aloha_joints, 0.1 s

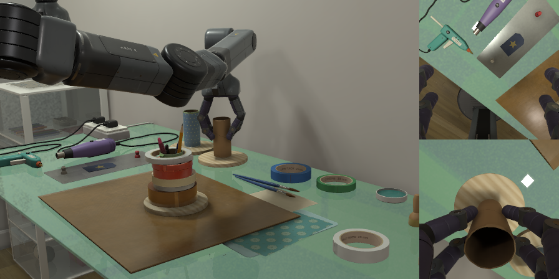R joints 65 42 -39 44 -127 98 81, 754 -477 86, 0 0 -100, 0 100 0, 32, tips 22 -24 176, 22 28 176, -22 26 176, -22 -25 176. L joints 105 21 -91 74 -77 98 -36, 617 -32 297, 0 0 -100, 0 -100 0, 151, tips 22 88 176, 22 -88 176, -22 -88 176, -22 88 176. Torso joints 546. Camera -786 -732 457, 95 18 -24, 18 -98 -3
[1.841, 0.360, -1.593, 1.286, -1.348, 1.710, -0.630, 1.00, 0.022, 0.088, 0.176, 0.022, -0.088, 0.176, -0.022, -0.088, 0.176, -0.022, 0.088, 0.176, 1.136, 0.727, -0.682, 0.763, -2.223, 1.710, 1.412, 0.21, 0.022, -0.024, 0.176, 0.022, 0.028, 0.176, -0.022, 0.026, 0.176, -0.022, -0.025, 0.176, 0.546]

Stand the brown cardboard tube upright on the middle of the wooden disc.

[1.841, 0.360, -1.593, 1.286, -1.348, 1.710, -0.630, 1.00, 0.022, 0.088, 0.176, 0.022, -0.088, 0.176, -0.022, -0.088, 0.176, -0.022, 0.088, 0.176, 1.132, 0.724, -0.683, 0.760, -2.223, 1.702, 1.412, 0.12, 0.022, -0.023, 0.176, 0.022, 0.026, 0.176, -0.022, 0.025, 0.176, -0.022, -0.024, 0.176, 0.546]
